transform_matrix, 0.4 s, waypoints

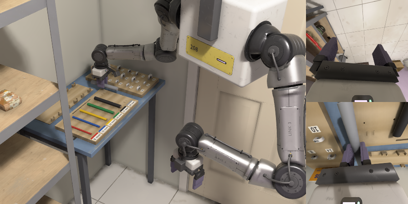R 77 -672 853, 0 -1 -100, 91 40 0, 19. L 275 110 932, 0 0 -100, 0 100 0, 94. Base. Camera 1010 742 1903, -55 -61 -57, -75 66 2
right matrix: -0.405 0.915 -0.002 0.077 0.914 0.405 -0.008 -0.672 -0.007 -0.005 -1.000 0.853; gripper: 0.019
left matrix: -1.000 0.000 -0.001 0.275 0.000 1.000 0.000 0.110 0.001 0.000 -1.000 0.932; gripper: 0.094
base: 0.000 0.000 0.000

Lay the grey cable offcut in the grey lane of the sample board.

right matrix: -0.348 0.937 -0.005 0.082 0.937 0.348 -0.006 -0.591 -0.004 -0.007 -1.000 0.845; gripper: 0.000
left matrix: -1.000 0.000 0.000 0.275 0.000 1.000 0.000 0.110 0.000 0.000 -1.000 0.933
base: 0.000 0.000 0.001
